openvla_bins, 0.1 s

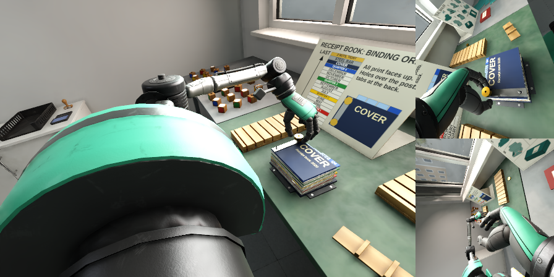R 375 97 -55, -59 -60 55, 66 4 75, 19, tips 15 30 124, 24 64 125, 6 64 125, -10 40 66, -22 39 59. L 289 -9 611, 18 77 61, -71 -33 62, 30, tips 15 -25 124, 24 -70 126, 6 -70 126, -10 -40 62, -22 -40 56. Base. Head 73 34. Camera 1249, -18 -78 -60

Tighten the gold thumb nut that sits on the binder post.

128 128 128 128 128 128 50 128 128 128 128 128 128 128 128 128 128 128 128 128 128 128 127 128 128 121 99 106 81 128 128 128 128 128 128 128 128 128 128 129 129 128 128 128 128 128 128 128 128
